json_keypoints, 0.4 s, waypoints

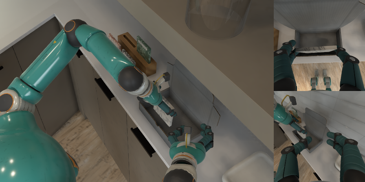R 488 -194 260, 71 60 -38, 69 -70 19, 40, tips 0 -29 145, 12 28 147, -12 28 147. L 531 -10 164, 57 -1 -82, -9 -100 -5, 98, tips 0 49 150, 12 -71 147, -12 -62 146. Base. Camera 91 -538 1002, 35 56 -75, 85 -53 0
{"right": {"points": [403.4, -265.7, 305.9, 467.5, -173.2, 254.5, 508.8, -215.0, 265.6], "thumb": [0.0, -29.2, 145.4], "index": [11.5, 27.7, 146.5], "middle": [-11.5, 27.7, 146.5]}, "left": {"points": [462.3, -8.7, 262.5, 526.0, -68.9, 161.5, 536.4, 48.4, 167.0], "thumb": [0.0, 48.7, 149.8], "index": [11.5, -70.7, 146.8], "middle": [-11.5, -62.0, 146.5]}, "base": [0.0, 0.0, 0.000]}

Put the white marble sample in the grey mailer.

{"right": {"points": [403.3, -265.6, 305.9, 467.2, -173.0, 254.5, 508.8, -215.1, 265.7], "thumb": [0.0, -28.7, 145.6], "index": [11.5, 27.8, 146.6], "middle": [-11.5, 27.8, 146.6]}, "left": {"points": [463.4, -7.9, 189.8, 527.7, -60.6, 89.1, 536.8, 42.0, 94.0], "thumb": [0.0, 30.3, 149.0], "index": [11.5, -71.1, 146.8], "middle": [-11.5, -38.6, 148.3]}}
